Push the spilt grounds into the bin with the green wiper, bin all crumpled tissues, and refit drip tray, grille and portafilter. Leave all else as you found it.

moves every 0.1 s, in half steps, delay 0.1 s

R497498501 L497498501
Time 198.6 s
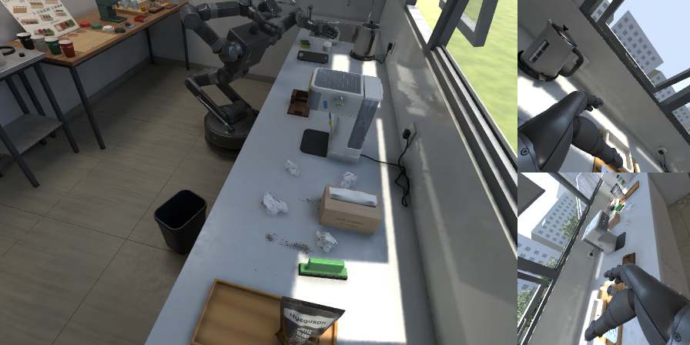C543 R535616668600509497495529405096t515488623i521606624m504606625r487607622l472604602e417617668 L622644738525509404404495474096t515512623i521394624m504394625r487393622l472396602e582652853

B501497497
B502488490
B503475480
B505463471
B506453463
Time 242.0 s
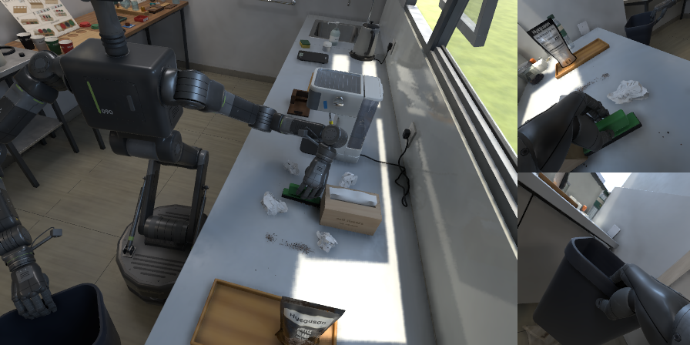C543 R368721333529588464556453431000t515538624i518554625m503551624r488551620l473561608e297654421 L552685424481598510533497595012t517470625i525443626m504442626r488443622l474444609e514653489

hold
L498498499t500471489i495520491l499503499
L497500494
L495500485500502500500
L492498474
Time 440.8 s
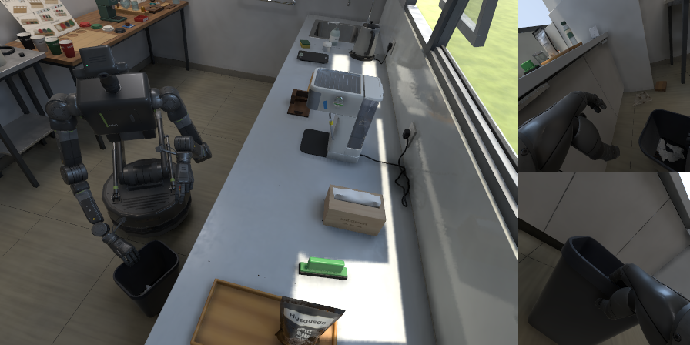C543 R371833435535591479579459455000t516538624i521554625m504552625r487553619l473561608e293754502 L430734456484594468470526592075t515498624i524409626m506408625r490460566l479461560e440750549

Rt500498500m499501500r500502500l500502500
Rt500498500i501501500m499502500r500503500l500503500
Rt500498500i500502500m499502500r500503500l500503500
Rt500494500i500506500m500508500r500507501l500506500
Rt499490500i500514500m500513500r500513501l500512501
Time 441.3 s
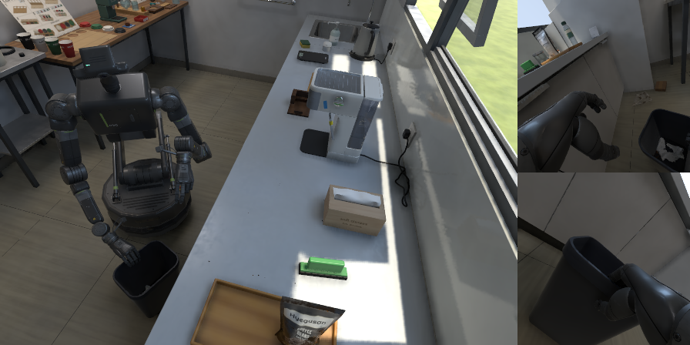C543 R371833435536591478579458455007t516535624i522558626m503555625r487556619l473565608e294754502 L430734456484594468470526592075t515498624i524409626m506408625r490460566l479461560e440750549

Rt499485500i500517499m501516500r500513501l500516501
Rt500483500i499521499m501517500r501515501l500519500
Rt500482500i499518500m501518500r501517502l500515499
Rt500483500i499515500m501517500r500521501l500513498
Rm500512500r500515500l500506499
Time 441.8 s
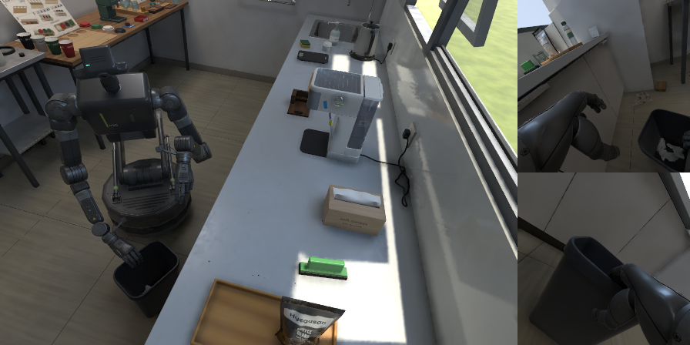C543 R371833435536591478579458455048t515516624i521581625m504577625r488576621l472587609e294754502 L430734456484594468470526592075t515498624i524409626m506408625r490460566l479461560e440750549

Rt500494500r500507499
Ri500501500
Rm500501500l500499500
hold
hold
Rl500499501
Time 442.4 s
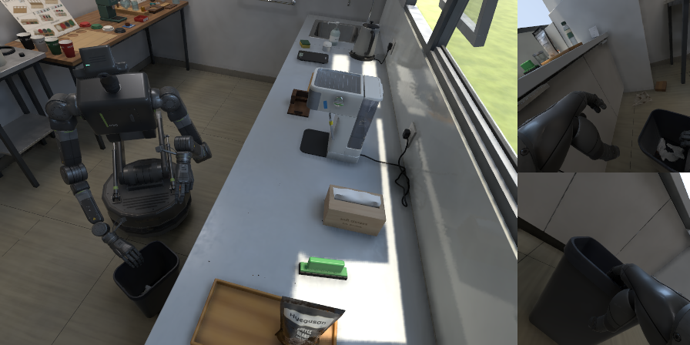C543 R371833435536591478579458455070t515504625i521590625m504589625r488589621l472592608e294754502 L430734456484594468470526592075t515498624i524409626m506408625r490460566l479461560e440750549

Rl500500501
hold
hold
hold
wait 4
R499496502
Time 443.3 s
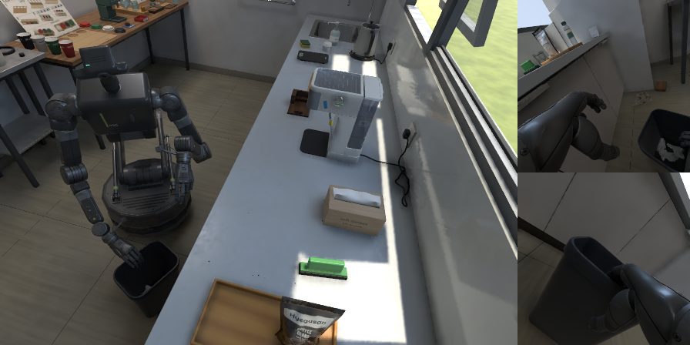C543 R371833435536591478579458456070t515504625i521590625m504589625r488589621l473590609e294754502 L430734456484594468470526592075t515498624i524409626m506408625r490460566l479461560e440750549

R497492501
R494486503
R492478507
R488466509
R489454507
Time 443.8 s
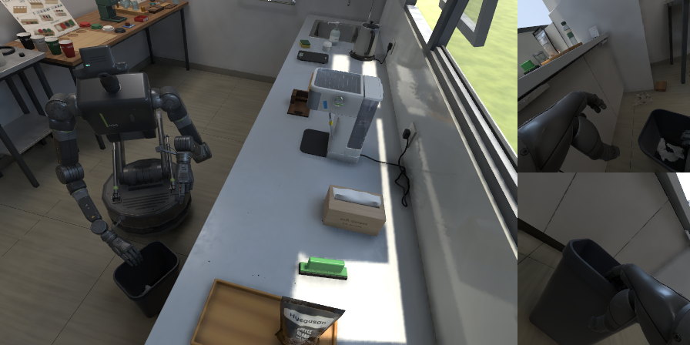C543 R369828436535591478579458455070t515504625i521590625m504589625r488589621l473590609e286753502 L430734456484594468470526592075t515498624i524409626m506408625r490460566l479461560e440750549

R491446504
R495440504
R497434505499498497500
R493432508
R495422509
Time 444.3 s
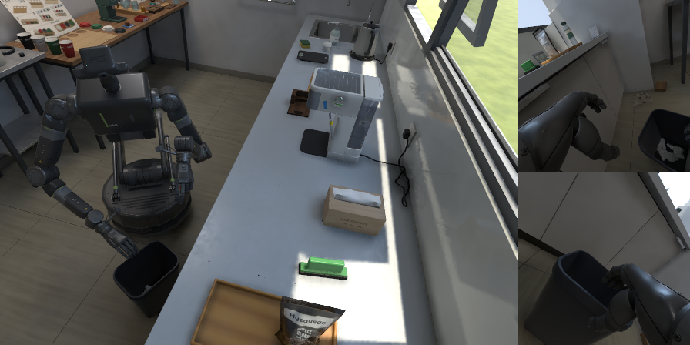C543 R367812437537590477579457456070t515504625i521590625m504589625r488589621l473590609e268739483 L430734456485594468470526592075t515498624i524409626m506408625r490460566l479461560e440750549

R494408506502500501500
R494398506
R495394504e471418442
R497392505e476420449
R497390505e477422459
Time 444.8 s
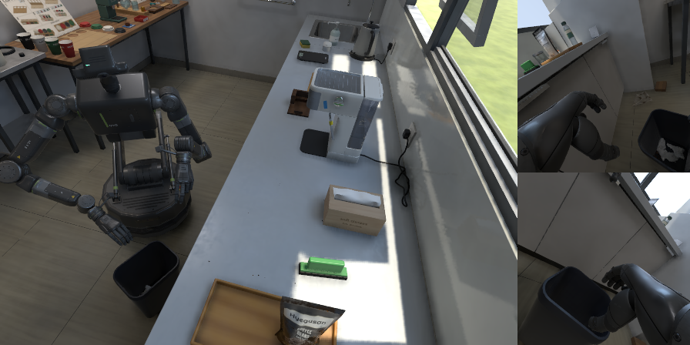C543 R366784438536591478579458456070t515504625i521590625m504589625r488589621l473590609e259716465 L430734456485594468470526592075t515498624i524409626m506408625r490460566l479461560e440750549

R497390505
R498394503
R498412503
R498436503
R499462502
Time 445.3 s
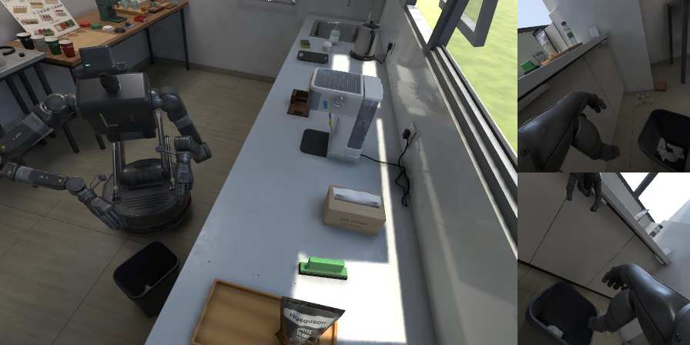C543 R365760440536591478579458456070t515504625i521590625m504589625r488589621l473590609e254700459 L430733456485594468470526592075t515498624i524409626m506408625r490460566l479461560e440750549

R500482500
hold
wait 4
R500500500
hold
hold
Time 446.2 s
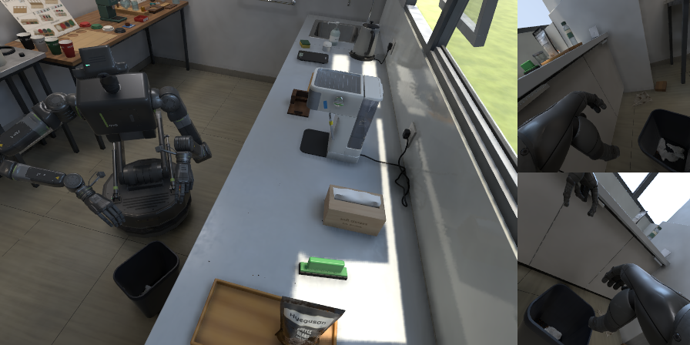C543 R365758439536591478579458456070t515504625i521590625m504589625r488589621l473590609e253699459 L430733456485594468470526592075t515498624i524409626m506408625r490460566l479461560e440750549

hold
R500494500 L501496503
R500486500e500496507 L501486503498500499500e502488504
R500474500497500501500e496494519 L499472502e502472508
R499462502e496486528 L499462502e498458511
R501456503e499476530 L499456502e496448514
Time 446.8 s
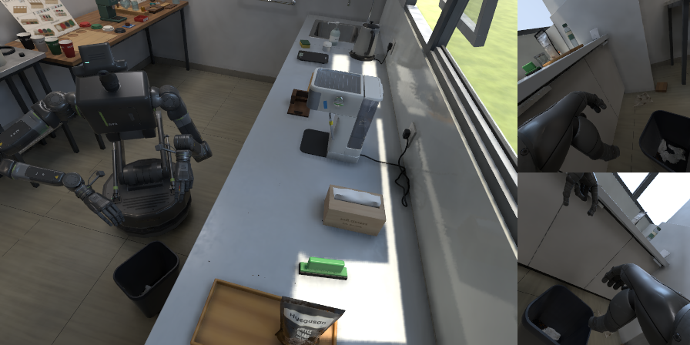C543 R365754439536590477579457456070t515504625i521590625m504589625r488589621l473590609e253697463 L430729456485593467470527591075t515498624i524409626m506408625r490460566l479461560e440744550

R500450500e500466528 L499450502497500501500e497442512
R499446502e499464525 L499446502e500444507
R501452503e500464523 L502452501500500500500e500446504
R502458501498500499500e504462521 L502458501e498446508
R500458500e504462521 L499460502e496448511
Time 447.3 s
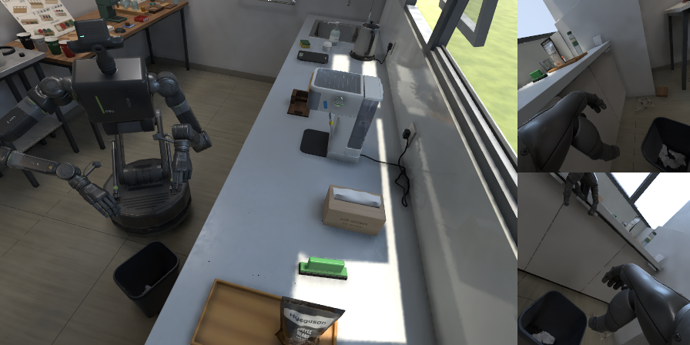C543 R365740439536590477579457456070t515504625i521590625m504589625r488589621l473590609e253687469 L430716456485593467470528591075t515498624i524409626m506408625r490460566l479461560e440729553

R499458502e502460520 L499458502e495448509
R501456503e503460518 L499456502e496448507
R500460500e504460516 L500458500e495450509
R499460502e504460516 L502460501e495450509
R499460502e504460516 L499462502e497452510
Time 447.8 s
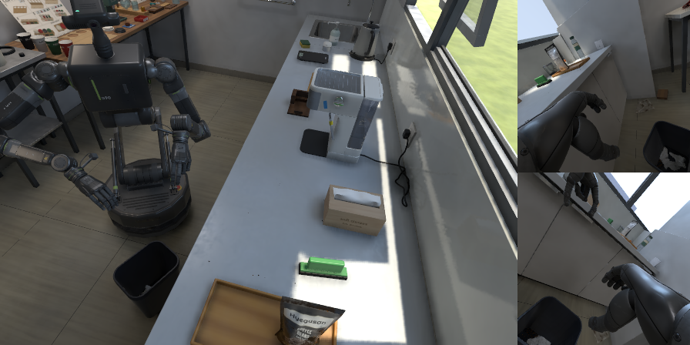C543 R365729439536590476579457456070t515504625i521590625m504589625r488589621l473590609e253676474 L430705456485593467470528591075t515498624i524409626m506408625r490460566l479461560e439715555

R499458502e504460514 L499460502e496452507
R499460502e505462515 L501460503e496452507
R501462503e505462515 L499460502e496452507
R499460502e505460512 L499460502e497452505
R499460502502500501500e505462512 L499460502500500500500e498454503
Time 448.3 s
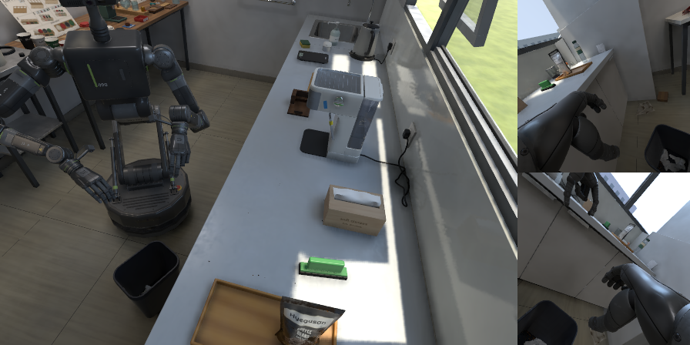C543 R365719439536590476579457457070t515504625i521590625m504589625r488589621l473590609e254667478 L430695457485593467470528591075t515498624i524409626m506408625r490460566l479461560e438704557

R500460500e505462512 L500460500e498454503
R502460501e505462512 L502460501e498454503
R499462502e505464512 L501464503e497456505
R499464502e503466511 L499464502502500501500e497456505
R499462502e505464512 L499462502e498454503
